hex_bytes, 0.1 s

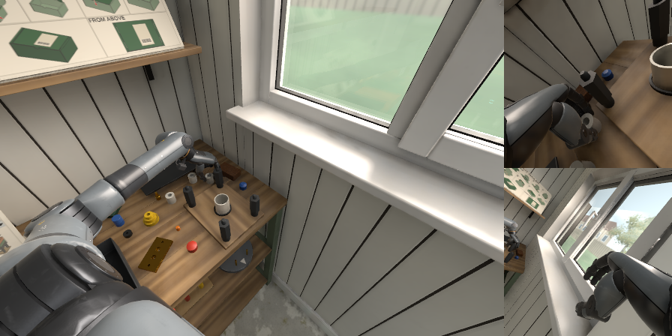R 538 173 -33, -10 82 56, -13 -57 81, 44, tips 16 16 123, 26 76 124, 6 77 125, -13 40 66. L -172 587 599, 1 100 -1, -86 0 -50, 22, tips 16 -26 124, 25 -65 125, 6 -64 124, -13 -40 62. Base. Head 30 42. Camera 618, 0 67 74, 100 0 0

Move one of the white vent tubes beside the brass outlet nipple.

8008008008008008008A680080080080080080080080080080080080080287875B801802780EBD8008008008008008008008008008008007EE800800800800800
